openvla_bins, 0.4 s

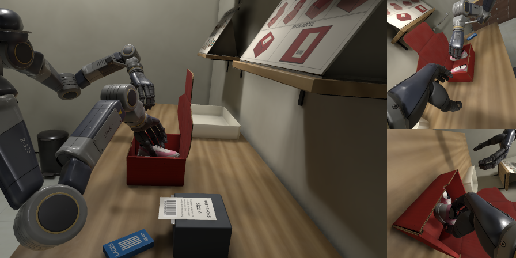R -120 71 789, 42 84 34, -13 -31 94, 31, tips 15 23 124, 21 69 125, 5 68 125, -12 63 122, -28 65 109. L -214 -88 986, -5 99 11, -61 -12 78, 69, tips 15 -5 124, 21 -89 126, 4 -89 125, -12 -89 122, -27 -88 110. Base. Camera 1193, 9 -95 -30

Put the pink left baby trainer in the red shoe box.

125 161 139 128 128 128 42 128 128 128 128 128 128 128 128 128 128 128 128 128 128 128 128 128 128 128 128 128 184 128 128 128 128 128 128 128 128 128 128 128 128 128 128 128 128 128 128
